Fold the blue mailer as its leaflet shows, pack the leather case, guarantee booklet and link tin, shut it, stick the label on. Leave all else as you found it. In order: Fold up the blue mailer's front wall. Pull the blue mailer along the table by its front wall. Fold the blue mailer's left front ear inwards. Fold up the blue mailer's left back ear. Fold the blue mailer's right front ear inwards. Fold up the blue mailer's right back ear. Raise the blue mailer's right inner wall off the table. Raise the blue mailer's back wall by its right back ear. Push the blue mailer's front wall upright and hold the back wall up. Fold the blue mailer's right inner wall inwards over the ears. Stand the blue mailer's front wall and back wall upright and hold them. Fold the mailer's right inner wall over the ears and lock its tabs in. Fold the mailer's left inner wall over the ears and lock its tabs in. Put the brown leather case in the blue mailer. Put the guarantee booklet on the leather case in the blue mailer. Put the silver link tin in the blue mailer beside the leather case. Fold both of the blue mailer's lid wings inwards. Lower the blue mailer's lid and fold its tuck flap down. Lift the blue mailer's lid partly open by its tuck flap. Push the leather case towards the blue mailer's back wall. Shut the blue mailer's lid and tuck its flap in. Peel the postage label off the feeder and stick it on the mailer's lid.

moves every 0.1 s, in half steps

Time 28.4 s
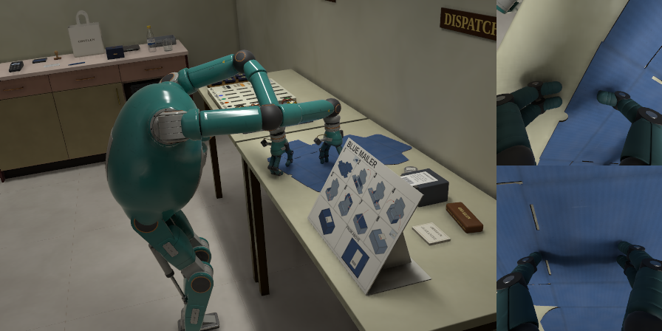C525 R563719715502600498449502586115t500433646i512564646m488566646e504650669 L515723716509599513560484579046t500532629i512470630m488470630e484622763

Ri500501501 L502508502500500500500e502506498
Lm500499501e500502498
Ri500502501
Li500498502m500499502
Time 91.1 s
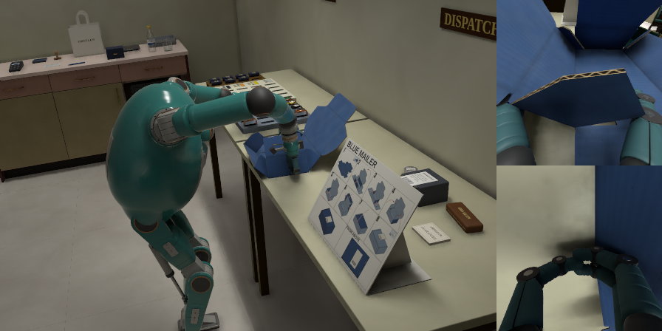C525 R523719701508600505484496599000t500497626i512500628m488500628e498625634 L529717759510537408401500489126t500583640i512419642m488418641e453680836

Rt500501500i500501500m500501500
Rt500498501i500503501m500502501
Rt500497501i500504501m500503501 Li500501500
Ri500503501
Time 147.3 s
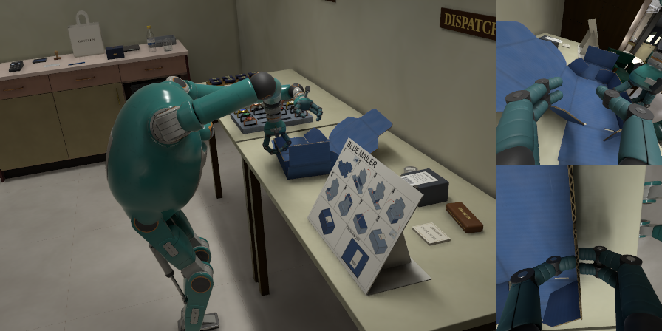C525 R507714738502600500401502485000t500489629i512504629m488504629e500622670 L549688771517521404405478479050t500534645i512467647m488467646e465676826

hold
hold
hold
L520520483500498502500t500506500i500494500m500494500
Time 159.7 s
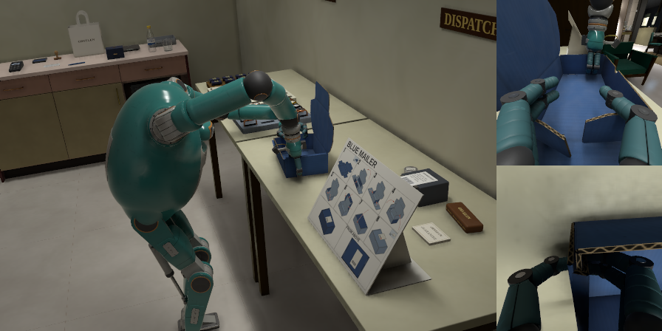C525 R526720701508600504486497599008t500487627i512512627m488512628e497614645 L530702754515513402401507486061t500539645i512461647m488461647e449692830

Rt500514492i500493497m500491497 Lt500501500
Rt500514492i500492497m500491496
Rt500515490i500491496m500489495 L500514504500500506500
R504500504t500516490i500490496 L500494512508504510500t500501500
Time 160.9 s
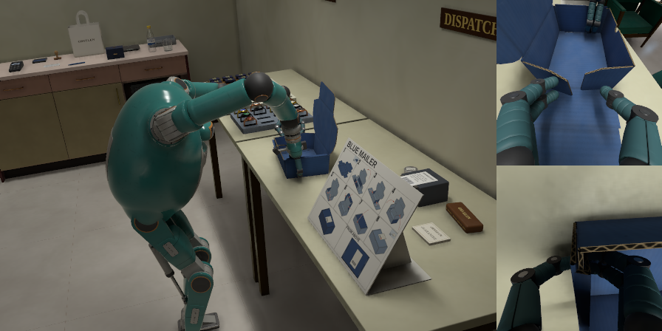C525 R526721700508600504486497599004t500490629i512511629m488511630e497615644 L529709770509557418401500489062t500540645i512461647m488461647e451674839

L506530434
L508514432
L508512434
L508508434t500500501
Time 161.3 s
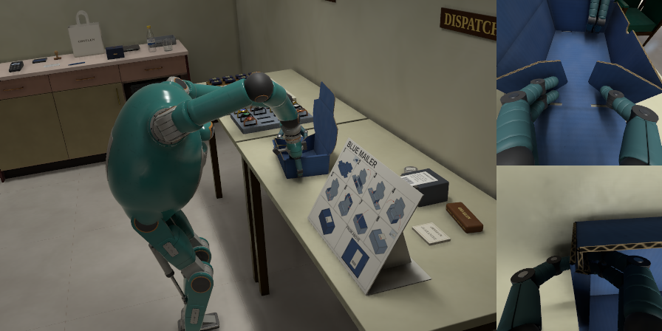C525 R526721700508600504486497599004t500490629i512511629m488510630e497615644 L530714756509558419401500489062t500540645i512461647m488461647e457677834

L506508436
L506508436
L508508440
L503506462
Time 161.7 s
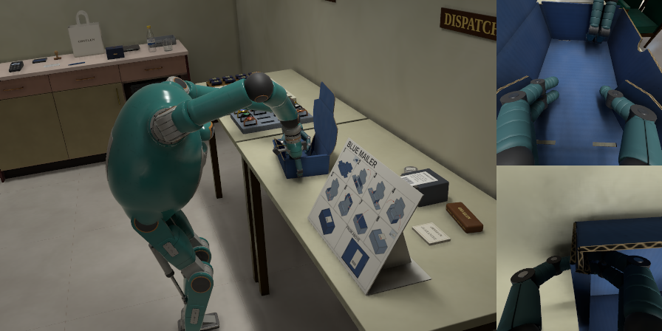C525 R526721700508600504486497599004t500490629i512511629m488511630e497615644 L531715742509558419401500489062t500540646i512461647m488461647e462680828

L500502492e504496498
L497498532i500499500e488490518
L492498566t500500499e475490529
L490498582
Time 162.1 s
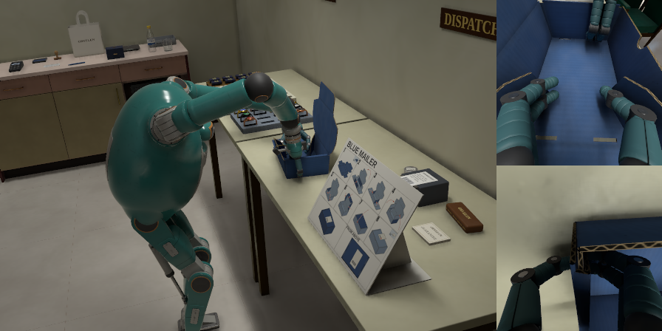C525 R526721700508600504486497599004t500490629i512511629m488511630e497615644 L531715747509558419401500489062t500540646i512461647m488461647e460678830

L492494582
L490492576
L484480570504500500500
L473452545512502500500
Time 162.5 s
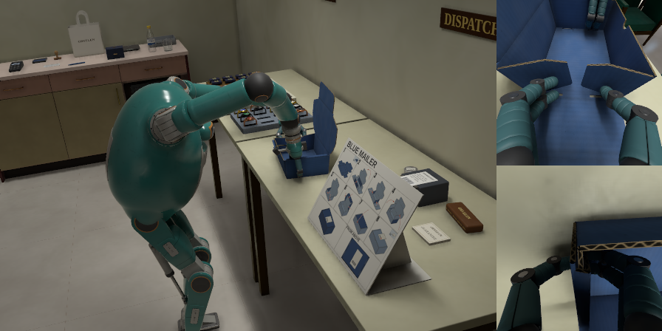C525 R526721700508600504486497599004t500490629i512511629m488511630e497615644 L528712764509559419401500489062t500540645i512461647m488461647e453675837

L461426523518502502500
L462420509518500502500e485430530
L466430505516500502500e489436522
L476452501512500502500
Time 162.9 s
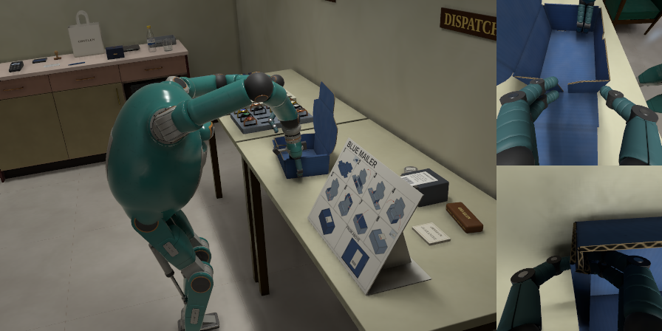C525 R526721700508600504486497599004t500490629i512511629m488511630e497615644 L521697767508569428401501489062t500540645i512461647m488461647e449662844

L486472502508500502500
L494486500
hold
hold
hold
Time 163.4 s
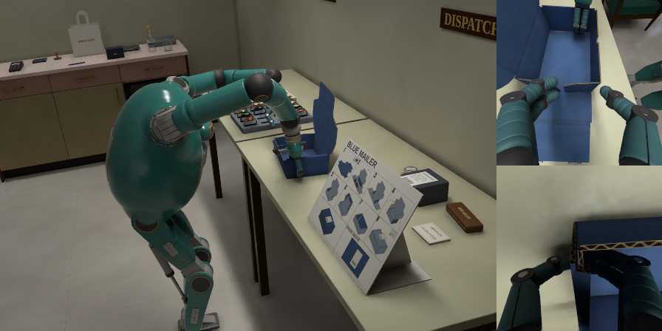C525 R526721700508600504486497599004t500490629i512511629m488511630e497615644 L519693768508571430401500489062t500540645i512461647m488461647e449659845

hold
hold
R498500500
hold
Rt500517487i500488494m500486491
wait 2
Lt500502501i500499500m500498500
Lt500510503i500490502m500490502
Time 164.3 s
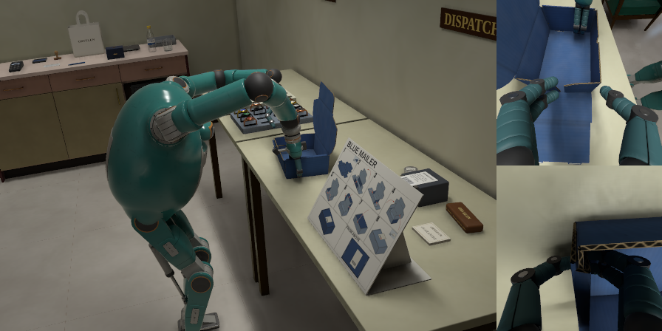C525 R526721700508600504486497599004t500490629i512511629m488511630e497615644 L519693768508571430401500489063t500541645i512461647m488461647e449659845

Lt500523503i500478502m500478502
Lt500527501i500471500m500475501
Lt500522498i500479499m500476498
Lt500513497i500486497
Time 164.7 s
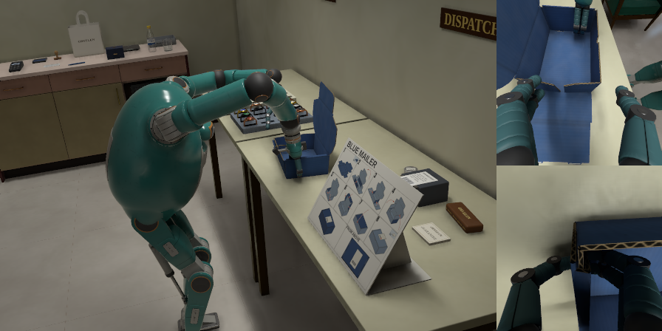C525 R526721700508600504486497599004t500490629i512511629m488511630e497615644 L519693768508571430401500489118t500569648i512433648m488434649e449659845

Lt500508497i500493498m500492498
Lt500504499i500496499
Lt500501500
L502496498502508494500t500488500i500510500m500508500
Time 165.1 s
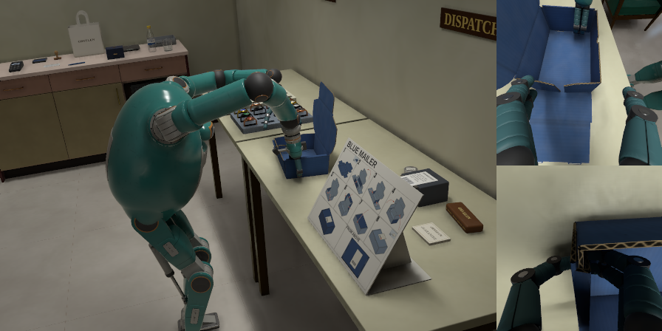C525 R526721700508600504486497599004t500490629i512511629m488511630e497615644 L519693768508571430401500489126t500576645i512426646m488427647e449659845

L504492494508524484500i500513500m500512500
L506488492515534476500t500490500i500511500m500511500
L506486490517536474500t500492499i500511499m500510499
L506486490515536474500t500494500i500511500m500511500
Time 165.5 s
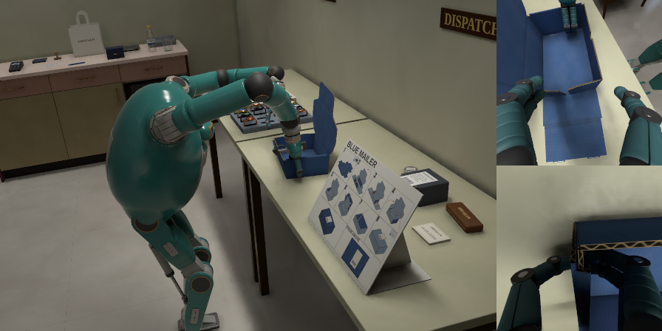C525 R526721700508600504486497599004t500490629i512511629m488511630e497615644 L520691766504576435402515511104t500561646i512441647m488441647e453658842

L506486490515536474500t500494500i500512500m500511500
L506486488517536474500t500494500i500513498m500512500
L508490486517536474500t500493500i500512494m500511496
L511492480515536474500t500492499i500513488m500511491
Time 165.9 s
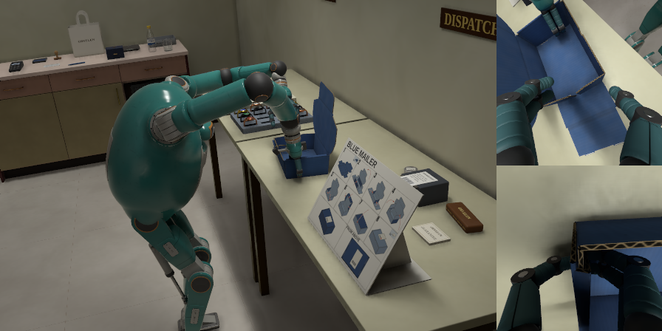C525 R526721700508600504486497599004t500490629i512511629m488511630e497615644 L521688764503583444413530540080t500554646i512457644m488455646e459656838

L513494472515538476500t500492500i500512487m500513485
L517498462517538480500t500491496i500504493
L523504453518538482500t500491492i500503495m500504493e549486451
L527508443518538484500t500490489m500501498
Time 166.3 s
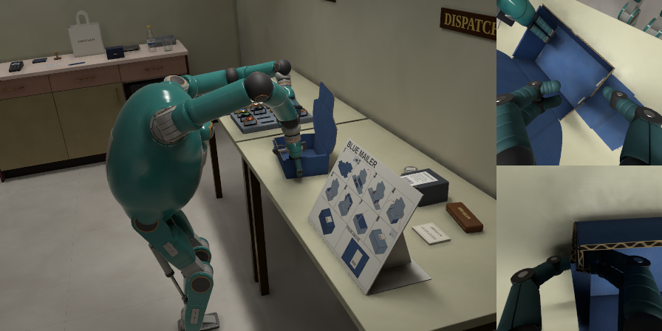C525 R526721700508600504486497599004t500490629i512511629m488511630e497615644 L525688756501589453434536566057t500542642i512467632m488468631e468654829

L530512437516536488500t500490489i500499500m500499500
L532516433516534490500t500490497i500503498m500504498
L532518433516532490500t500503502i500500499m500501499
L532516431516530490500t500501499
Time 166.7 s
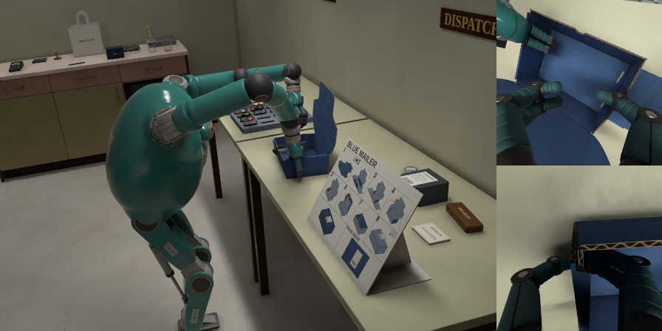C525 R526721700508600504486497599004t500490629i512511629m488511630e497615644 L531691744498593464454531583045t500532634i512469631m488470630e479653813

L530516431516530490500t500498497i500503500m500502500
L530516433516532492500t500489495i500508498m500508498
L532516433514530492500t500499497i500499501m500499501
L532516433514530490500i500497501
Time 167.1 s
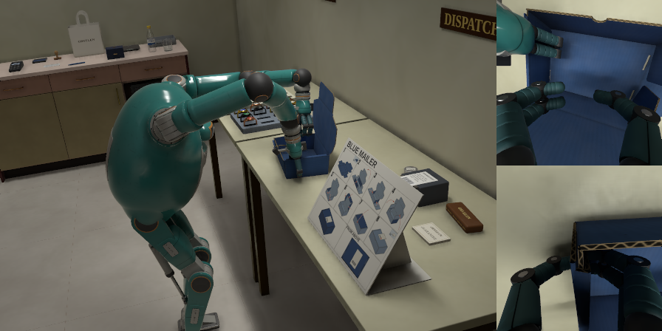C525 R526721700508600504486497599004t500490629i512511629m488511630e497615644 L538695728496597477480521596037t500528630i512473629m488474629e487650792

L530518431516532490500m500495501
R500500500 L528520433516532490500i500498500
R500504502498500500500 L524522437514530490500
R502508502496500500500 L515528452512522492500
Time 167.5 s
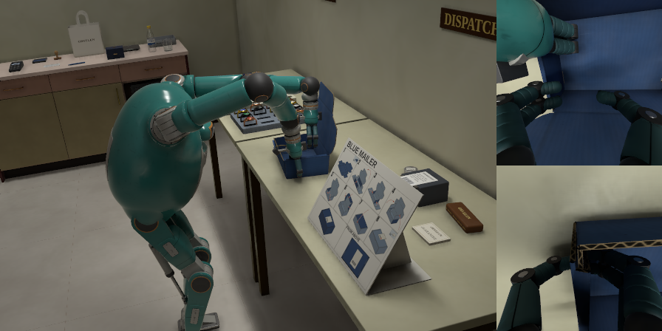C525 R526721700508600504486498599004t500490629i512511629m488510630e497615645 L544699714498599490504510599046t500532630i512469631m488469631e488648768

R502510502494500500500 L507536474506512496500
R502512502 L504536494502504498500
L504528504
Ri500489495m500486492 L504520504
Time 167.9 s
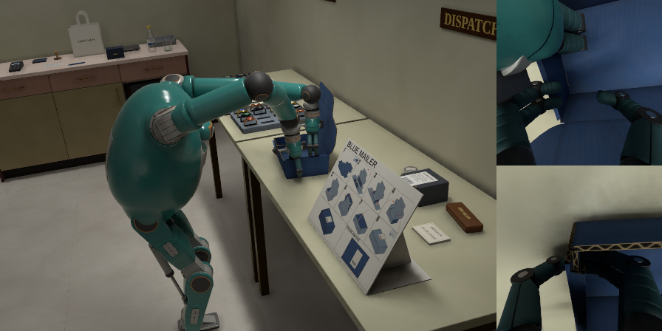C525 R526722700508600501486500599004t500489628i512511629m488510630e497615646 L545705710499600492510508599045t500532630i512469631m488470629e487650762

L504524504
L504528506m500498503
L504534508m500498504
L506536508m500497505
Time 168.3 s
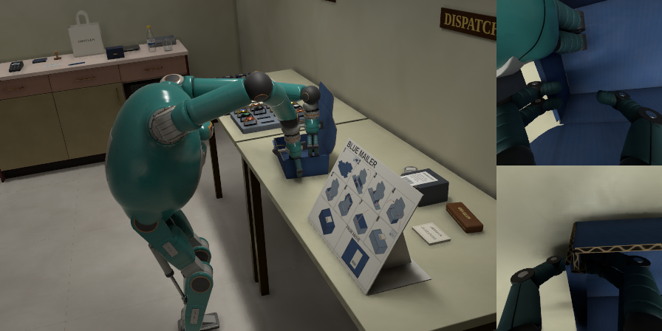C525 R526722700509600501486500599004t500490628i512511629m488511630e498616646 L545706711500599490511510599045t500532630i512469629m488470627e488651764

Li500499502m500498506
Rt500509494i500494497m500492496 L504534506508498502500m500498507
Rt500500501i500499500m500499500 L504532506m500497508
Rt500498500i500501500m500501500
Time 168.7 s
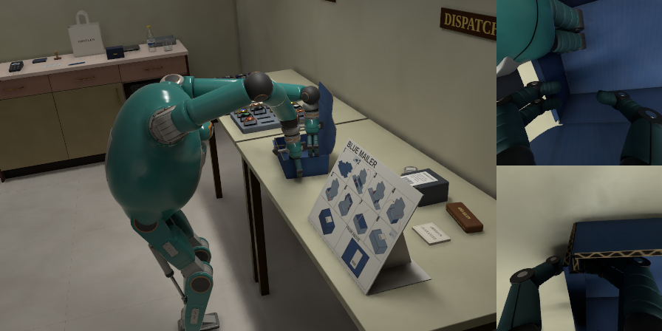C525 R526722700508600501486500599005t500489628i512511629m488511630e498616646 L545706711500599488512512599046t500532630i512469630m488469628e488652765

Rt500497500i500503500m500503500 Lm500497508
Rt500497500i500504500m500505500 Lm500498506
Rt500493500i500509501m500509500 Li500501500
Rt500489502i500514502m500510501 Lm500507501
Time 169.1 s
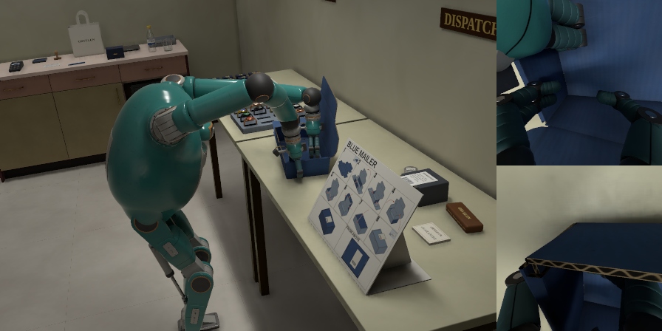C525 R526723700508600501486500599015t500483629i512514629m488515630e498616646 L546708711500599489511511599050t500532630i512468631m488461635e488652765

Rt500490501i500515502m500507500 Li500501499m500509499
R500502502t500496500i500514502m500504500 Li500500499m500506498
Ri500510502 Lm500503498
Rt500501500i500500501 Lm500501498
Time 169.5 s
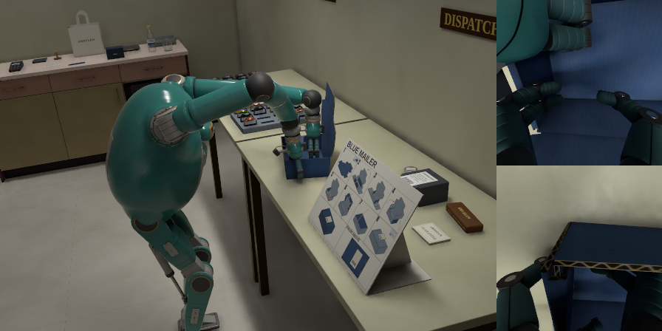C525 R526723701508600501486500599033t500475629i512528630m488522630e498616647 L546710712499600492510508599045t500532630i512469631m488470634e488653763

Ri500495500 Lm500499497
Ri500494500 Lm500498498
hold
hold
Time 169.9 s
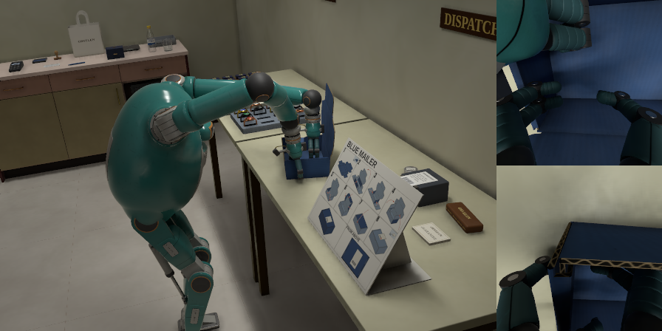C525 R526723701508600501486500599031t500475630i512524631m488523630e498616647 L546710712499600493510507599046t500532630i512469630m488470631e487653763

Lm500498500
hold
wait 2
Le500492498
R500504500 L498502498m500499499
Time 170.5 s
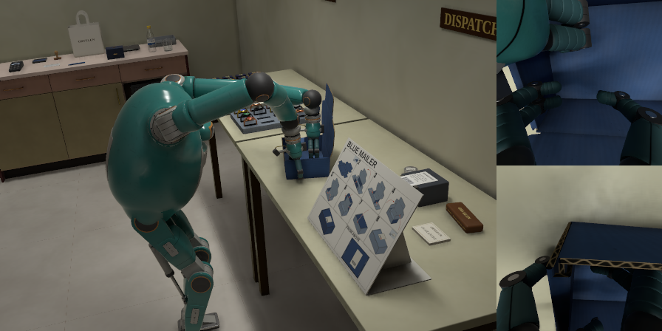C525 R526723701508600501486500599031t500475630i512523631m488523630e498616647 L545710712499600493510507599046t500532630i512469630m488469631e487652763

Rt500501500
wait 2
Lm500499501
R500500500 L500498500
R500496500 L502480498
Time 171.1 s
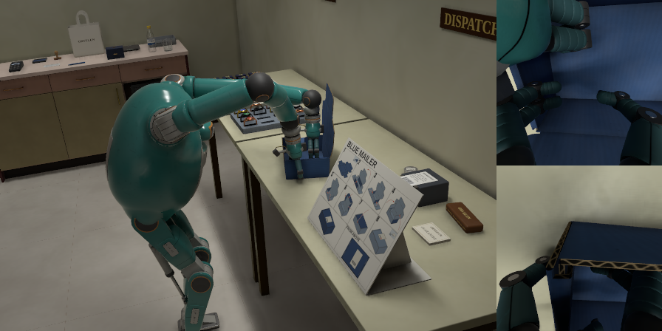C525 R526723701508600501486500599030t500476630i512523631m488523630e498616647 L545710711499600493510508599046t500532630i512469630m488469630e487652763

R500492502t500501499 L504460494
R500490502 L502452492
R500492502 L498456492
R500494500 L500474496
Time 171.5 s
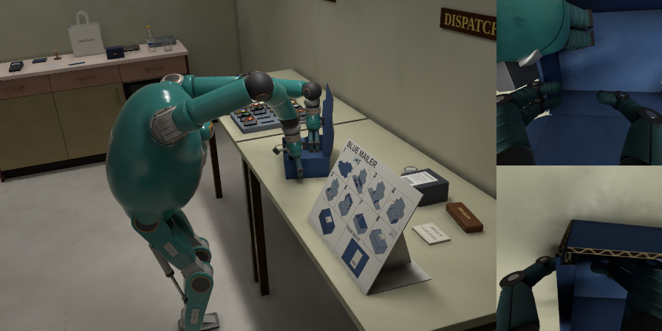C525 R526721701508600501486500599030t500476629i512523631m488523631e497615646 L546702710499600493510507599046t500532630i512469630m488468631e487646761

L500492498
Rt500499500
hold
Rt500504501i500496500m500496500 Lm500501500
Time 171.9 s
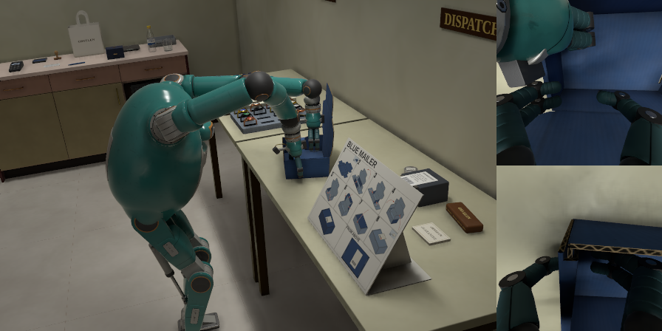C525 R526721701508600501486500599030t500476629i512523631m488523630e497615646 L546699710499600493510507599046t500532630i512469630m488468631e487646760

R496502500i500495500m500495500 L496502500
R494502500t500504500i500495500m500495500 L492502500
R492502500t500498500i500495500m500495500 L490500500
R492502500i500495500m500495500 L490500500
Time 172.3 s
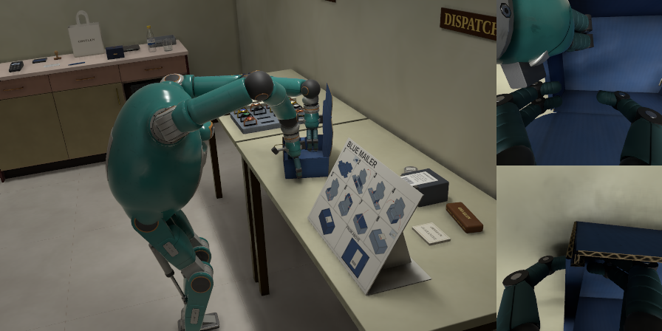C525 R525721701508600501486500599021t500479630i512518631m488517630e497615646 L544699710499600493510507599046t500532630i512469630m488469631e487646762

R494502500i500495500m500495500
R494500500i500495500m500495500
Ri500495500m500495500 L500500500
Ri500495500m500495500
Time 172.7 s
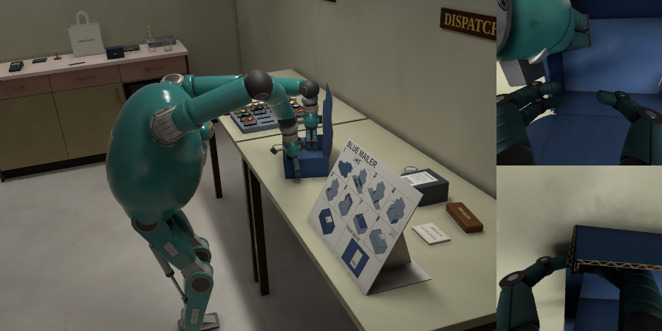C525 R524721701508600501486500599018t500477630i512512631m488511631e497614646 L544700710499600493510507599046t500532630i512469630m488469631e488646763

Ri500495500m500495500
Ri500495500m500495500
Rt500504500i500499500m500499500
Rt500509497i500497497m500498498
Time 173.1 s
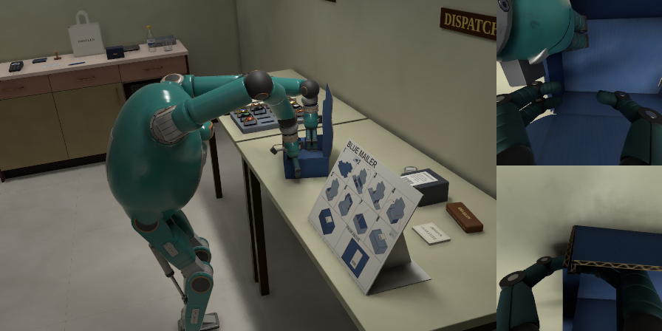C525 R524721701508600501486500599012t500477630i512507631m488506631e497614646 L544699710499600493510507599046t500532630i512469630m488469631e488646763

Rt500514493i500493494m500493495
Rt500519489i500486491m500487492
Rt500518490i500484491m500488493
Rm500487493
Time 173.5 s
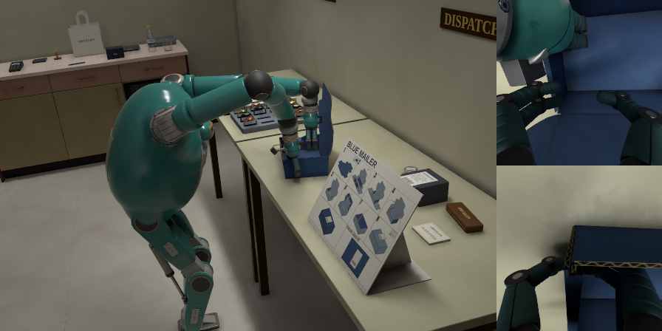C525 R524721701508600501486500599005t500484629i512507630m488505629e497614646 L544699710499600493510507599046t500532630i512469630m488469631e488646763

Rt500518489i500484490m500486491
Ri500484490
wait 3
L500498500
hold
hold
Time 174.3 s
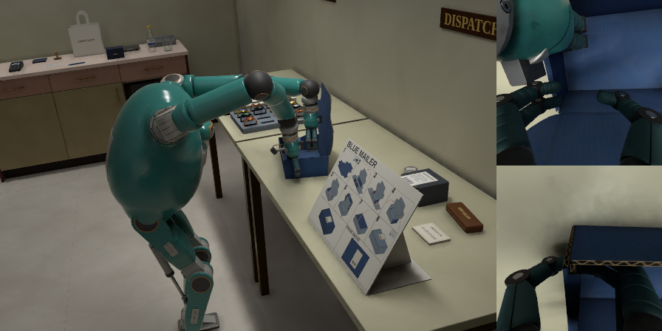C525 R524721701508600501487500599004t500484629i512506631m488505630e497614646 L544699710499600493510507599046t500532630i512469630m488469631e488646763

hold
R500502500 L506512492498506500500
R500504500 L512522486498510498500
R500506500 L510524488
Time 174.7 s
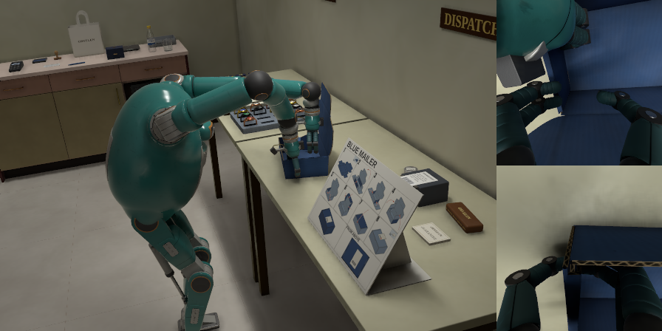C525 R524721701508600501487500599004t500484629i512506631m488505630e497615646 L545702708499600492515508599046t500532630i512469630m488469631e487647760

R500508500 L508520496500504498500
L504518500
L502516502
L500516500
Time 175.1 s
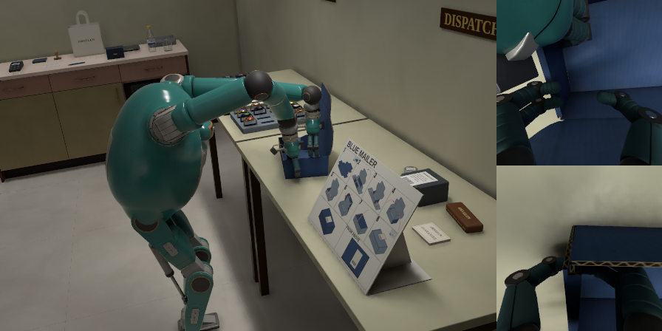C525 R524721701508600501487500599004t500484629i512506631m488505630e497615646 L546705707500600492516508598046t500532630i512469630m488470630e487649759

Rm500485490 L500518502m500499501
L502518502m500498502
Lm500498503
R500508498 Lm500498504
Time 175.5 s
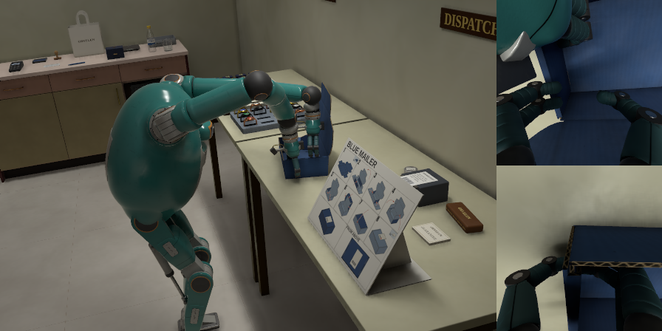C525 R524721701508600501487500599004t500484629i512506630m488504630e497615646 L546706707501600490516510598045t500532630i512469629m488470628e487650759

Li500499502m500497504
Lm500497505
L500518504504498502500
L500520504m500497505
